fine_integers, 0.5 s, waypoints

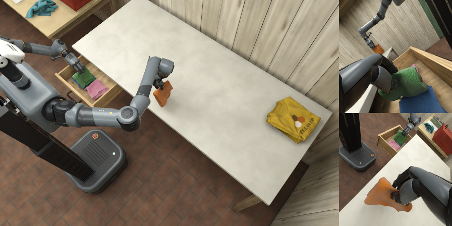R 567 -330 979, 1 -30 -95, -8 95 -30, 7, tips 17 37 122, 25 61 124, 6 60 124, -13 56 121. L 371 292 788, 1 -45 -89, -2 89 -45, 7, tips 17 -39 121, 25 -63 125, 6 -62 124, -14 -59 121. Base. Camera 57 -928 2230, 30 32 -90, 67 -75 -4
56709,-33034,97866,-1254,31018,-4766,689,1722,3746,12237,2479,6122,12441,560,6050,12389,-1338,5605,12110,37133,29213,78756,-252,30547,-7230,702,1744,-3888,12106,2493,-6273,12458,560,-6208,12397,-1360,-5854,12133,0,0,0

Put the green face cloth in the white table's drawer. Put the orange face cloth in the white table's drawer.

56715,-33039,97868,-1264,31010,-4766,0,1894,5201,11692,2386,5083,12111,560,5614,12195,-1351,5649,12100,37103,30625,77388,-142,30924,-5508,0,1859,-5004,11702,2391,-5237,12118,560,-5743,12195,-1371,-5783,12076,1,0,3
